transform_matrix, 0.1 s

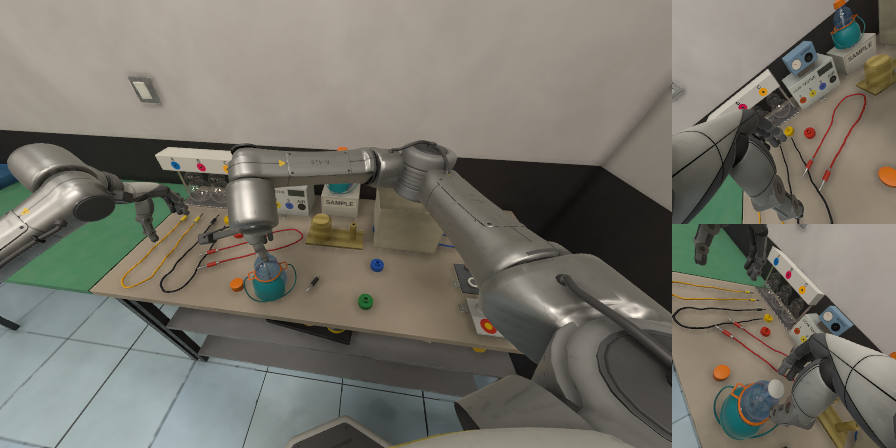R 558 38 176, 0 0 -100, 100 6 0, 45, tips 14 20 134, 25 82 136, 6 82 135, -11 82 131. L 682 254 217, 0 0 -100, -91 40 0, 87, tips 10 1 134, 25 -102 136, 7 -103 136, -11 -103 132. Base. Head -18 42. Camera 136 -24 608, 71 -23 -67, -31 -95 0
right matrix: -0.059 0.998 -0.002 0.558 0.998 0.059 -0.001 0.038 -0.001 -0.002 -1.000 0.176; gripper: 0.045; thumb: 0.014 0.020 0.134; index: 0.025 0.082 0.136; middle: 0.006 0.082 0.135; ring: -0.011 0.082 0.131
left matrix: -0.404 -0.915 0.003 0.682 -0.915 0.404 -0.001 0.254 0.000 -0.003 -1.000 0.217; gripper: 0.087; thumb: 0.010 0.001 0.134; index: 0.025 -0.102 0.136; middle: 0.007 -0.103 0.136; ring: -0.011 -0.103 0.132
base: 0.000 0.000 0.000
head: -0.312 0.732

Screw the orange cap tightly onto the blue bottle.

right matrix: -0.050 0.999 -0.003 0.558 0.999 0.050 -0.002 0.038 -0.002 -0.003 -1.000 0.184; gripper: 0.047; thumb: 0.014 0.018 0.134; index: 0.025 0.084 0.136; middle: 0.006 0.082 0.134; ring: -0.011 0.084 0.131
left matrix: -0.404 -0.915 -0.007 0.681 -0.914 0.404 -0.027 0.255 0.028 -0.005 -1.000 0.218; gripper: 0.088; index: 0.025 -0.103 0.135; middle: 0.006 -0.103 0.136
